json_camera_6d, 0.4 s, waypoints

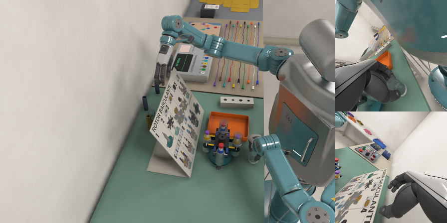R -12 -138 1169, 0 82 58, -43 52 -74, 50, tips 15 14 124, 24 80 125, 6 79 125. L 367 179 1189, 6 71 71, 6 70 -71, 30, tips 15 -25 124, 24 -70 125, 7 -69 125. Base. Camera 1020, -6 -73 -68
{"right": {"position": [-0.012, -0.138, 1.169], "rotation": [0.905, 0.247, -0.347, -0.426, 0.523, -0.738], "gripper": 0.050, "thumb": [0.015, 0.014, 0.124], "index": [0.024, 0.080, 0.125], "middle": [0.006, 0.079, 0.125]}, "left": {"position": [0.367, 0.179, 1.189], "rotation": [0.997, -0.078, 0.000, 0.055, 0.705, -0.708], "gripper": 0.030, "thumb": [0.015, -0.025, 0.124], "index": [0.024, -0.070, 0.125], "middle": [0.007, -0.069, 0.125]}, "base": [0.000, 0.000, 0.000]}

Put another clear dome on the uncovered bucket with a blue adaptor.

{"right": {"position": [-0.041, -0.165, 1.269], "rotation": [0.899, 0.253, -0.358, -0.438, 0.479, -0.761], "gripper": 0.050, "thumb": [0.015, 0.014, 0.124], "index": [0.024, 0.080, 0.125], "middle": [0.006, 0.079, 0.125]}, "left": {"position": [0.353, 0.131, 1.122], "rotation": [0.987, -0.141, 0.072, 0.150, 0.695, -0.704], "gripper": 0.015, "thumb": [0.016, -0.037, 0.122], "index": [0.023, -0.063, 0.124], "middle": [0.007, -0.064, 0.123]}, "base": [0.000, 0.000, 0.000]}
